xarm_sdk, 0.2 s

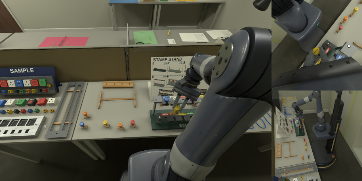R 319 -67 219, -39 31 -87, 61 79 0, 22. Head -3 50. Camera 17 149 717, 64 -3 -77, -5 -100 0
arm.set_servo_cartesian([318.5, -67.3, 218.6, 179.7, -30.1, 142.4])
arm.set_gripper_position(169)
head.move(-2.9, 49.9)

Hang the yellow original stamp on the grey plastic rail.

arm.set_servo_cartesian([323.9, -128.1, 213.4, 180.2, -29.8, 145.7])
arm.set_gripper_position(2)
head.move(-3.1, 50.0)
